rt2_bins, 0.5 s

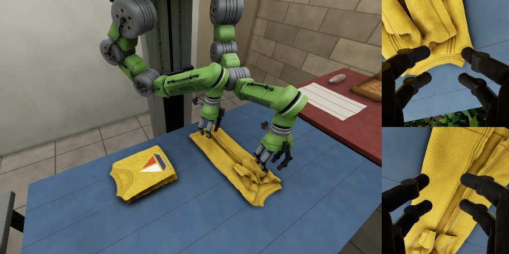R 338 -25 96, 3 0 -100, -42 91 -2, 35, tips 19 -26 146, 18 26 147, -18 26 147, -18 -25 147. L 596 65 96, 16 -1 -99, 34 94 4, 35, tips 18 26 147, 18 -26 147, -18 -26 147, -18 25 147. Base. Camera 762 -388 612, -63 40 -67, 51 86 2

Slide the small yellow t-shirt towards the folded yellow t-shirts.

0 190 102 137 124 123 198 174 128 126 128 128 129 128 128 130 128 128 127 128 133 161 135 138 138 57 175 128 130 128 128 127 128 128 127 128 128 130 128 128 128 128
